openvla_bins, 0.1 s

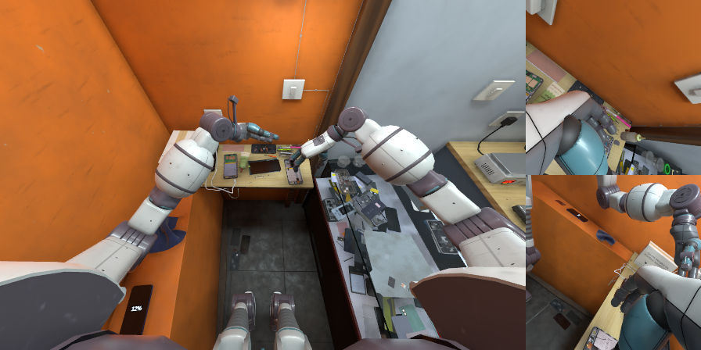R 192 -37 758, -2 55 84, -99 9 -8, 79, tips 21 8 153, 30 108 155, 6 108 155. L 36 -161 737, 95 19 26, 22 22 -95, 66, tips 21 -15 153, 30 -101 155, 6 -101 155. Camera 1526, 0 -55 -83

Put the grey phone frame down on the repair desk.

128 128 127 128 128 128 169 128 128 128 128 128 128 128 128 128 128 128 128 128 128 128 142 128 128 128 128 128 128 128 128 128
